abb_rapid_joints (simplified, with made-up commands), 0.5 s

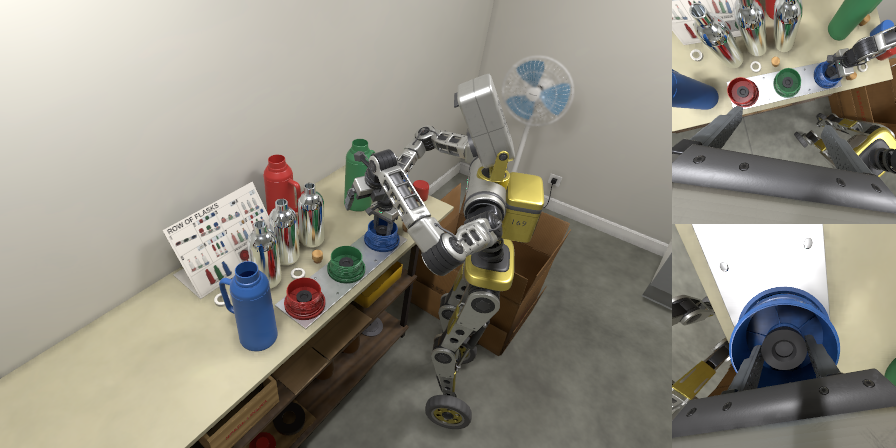R joints 79 35 -111 100 -105 64 4, 410 -136 851, 1 3 -100, 91 -41 0, 57. L joints 138 64 -103 105 -59 89 -5, 406 245 1280, 27 -32 -91, -77 -64 0, 110. Torso joints 484. Base. Camera 169 1317 2106, 23 -73 -64, -96 -30 0
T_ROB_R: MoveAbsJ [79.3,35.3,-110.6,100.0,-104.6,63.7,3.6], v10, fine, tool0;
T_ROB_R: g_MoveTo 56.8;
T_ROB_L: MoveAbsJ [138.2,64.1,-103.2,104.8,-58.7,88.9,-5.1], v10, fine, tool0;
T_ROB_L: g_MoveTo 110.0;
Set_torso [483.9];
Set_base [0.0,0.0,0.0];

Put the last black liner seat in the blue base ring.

T_ROB_R: MoveAbsJ [76.8,34.9,-111.1,97.9,-106.4,61.2,3.0], v40, fine, tool0;
T_ROB_R: g_MoveTo 47.0;
